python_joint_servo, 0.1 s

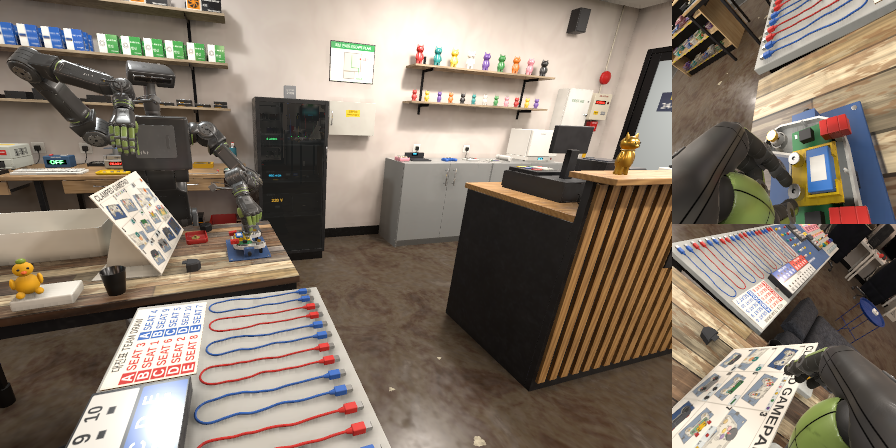R joints 142 24 -114 116 95 -69 87, 424 -44 1106, 0 0 -100, 100 0 0, 96, tips 15 -12 123, 21 106 124, 4 106 125, -13 107 122, -28 104 102. L joints 32 35 -25 94 20 -81 42, 562 313 806, -1 0 -100, -94 -34 0, 2, tips 11 -35 123, 16 -62 124, 6 -43 67, -9 -40 59, -21 -40 53. Torso joints 380. Base. Camera 1747 138 1244, -86 40 -32, 41 91 4
right.servo_j([2.481, 0.421, -1.987, 2.016, 1.666, -1.196, 1.527])
right.gripper.move(0.096)
right.move_thumb(0.015, -0.012, 0.123)
right.move_index(0.021, 0.106, 0.124)
right.move_middle(0.004, 0.106, 0.125)
right.move_ring(-0.013, 0.107, 0.122)
right.move_little(-0.028, 0.104, 0.102)
left.servo_j([0.557, 0.614, -0.444, 1.646, 0.344, -1.420, 0.731])
left.gripper.move(0.002)
left.move_thumb(0.011, -0.035, 0.123)
left.move_index(0.016, -0.062, 0.124)
left.move_middle(0.006, -0.043, 0.067)
left.move_ring(-0.009, -0.040, 0.059)
left.move_little(-0.021, -0.040, 0.053)
torso.move(0.380)
base.move(0.000, 0.000, 0.000)

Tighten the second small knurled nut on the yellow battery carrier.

left.servo_j([0.568, 0.617, -0.441, 1.662, 0.350, -1.443, 0.730])
left.gripper.move(0.009)
left.move_thumb(0.014, -0.030, 0.124)
left.move_index(0.016, -0.063, 0.125)
left.move_middle(0.006, -0.043, 0.068)
left.move_ring(-0.009, -0.040, 0.062)
left.move_little(-0.021, -0.039, 0.057)
